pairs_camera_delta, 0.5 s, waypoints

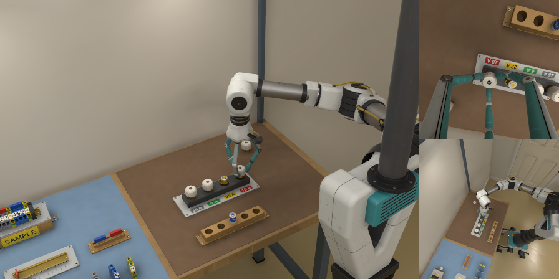R 104 103 1597, 5 79 61, -98 16 -13, 30, tips 0 -20 198, 17 12 198, -19 11 199. Base. Camera 1090, -5 -81 -59

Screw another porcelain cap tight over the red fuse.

position x=-1 y=+0 z=+1 rotation rx=-2.1 ry=-20.7 rz=-15.2 grip=+5 thumb thumb_x=+0 thumb_y=-3 thumb_z=+0 index index_x=+3 index_y=+2 index_z=+0 middle middle_x=-1 middle_y=+1 middle_z=+0 | base forward=+0 left=+0 turn_left=+0.0
